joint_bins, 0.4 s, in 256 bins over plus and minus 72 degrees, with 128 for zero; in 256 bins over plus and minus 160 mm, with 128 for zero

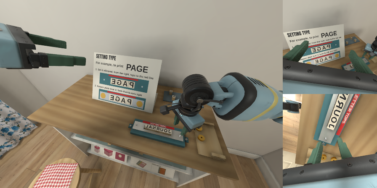R joints 115 40 -83 120 -92 98 -31, 428 -160 897, 0 -5 -100, 94 35 -1, 40. L joints 93 51 -15 132 -104 82 17, 482 205 1190, 74 -56 -36, -65 -74 -17, 110. Torso joints 364. Base. Camera 213 1 1273, 75 2 -66, 2 -100 0

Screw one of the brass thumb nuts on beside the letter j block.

125 156 131 137 129 126 53 84 128 128 128 128 128 128 128 255 128 128 128 128
